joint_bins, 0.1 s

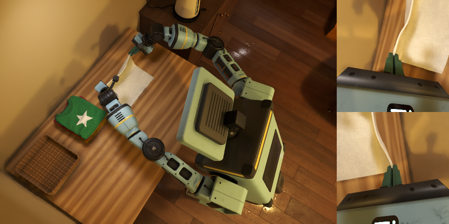R joints 119 44 -70 69 87 -63 -68, 746 -297 134, 55 36 -75, 83 -11 55, 3. L joints 128 -6 -83 24 101 -56 -79, 778 -50 132, 43 -50 -75, -83 12 -55, 3. Torso joints 285. Base. Camera 348 463 1412, 6 -38 -92, -92 -38 10

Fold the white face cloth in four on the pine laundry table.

128 129 128 129 128 128 129 8 128 130 127 132 127 129 131 0 128 128 128 128
